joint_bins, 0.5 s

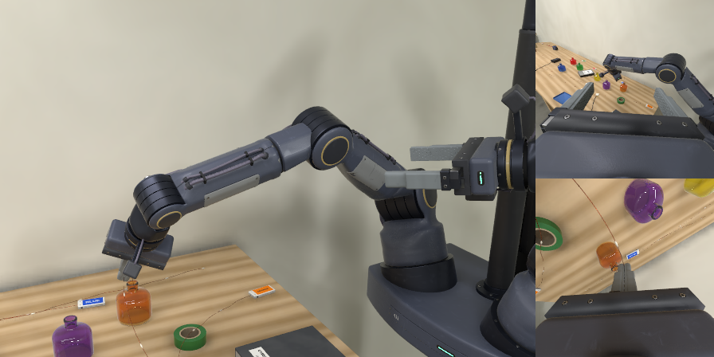R joints -24 64 -42 47 -20 70 124, 676 -275 140, 14 -58 -80, 87 -31 37, 0. L joints -8 -18 -12 117 62 57 86, 383 135 416, 51 -84 -16, -85 -53 4, 110. Torso joints 509. Base. Camera 941 718 654, -47 -82 -31, -87 50 0

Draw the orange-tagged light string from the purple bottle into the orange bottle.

142 98 149 163 154 86 121 0 128 128 128 128 128 128 128 255 128 128 128 128
